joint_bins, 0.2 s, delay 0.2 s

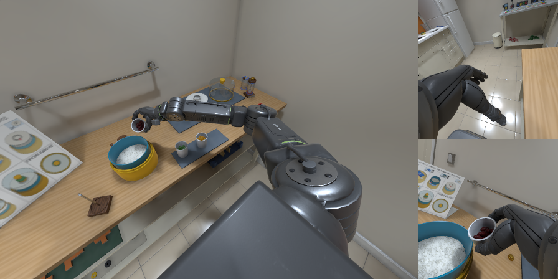R joints 60 46 -66 95 51 -28 45, 638 -110 180, 28 50 -82, 88 20 42, 50, tips 13 8 105, 19 71 105, 5 70 105, -9 36 47, -18 35 42. L joints -40 142 11 140 -99 76 34, 340 361 151, 36 20 -91, 59 -81 5, 81, tips 13 10 103, 18 -89 104, 3 -90 105, -11 -90 102, -24 -88 86. Torso joints 741. Base. Head -40 49. Camera 114 -50 588, 50 -43 -75, -64 -77 0

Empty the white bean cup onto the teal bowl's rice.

135 118 123 115 146 125 104 113 128 128 128 128 128 128 128 128 128 128 128 128 128 128 128 128 128 128 128 128 128 128 255 128 128 128 128 128 128 128 128 128 128 128 128 128 128 128 128 128 128 128 128 128
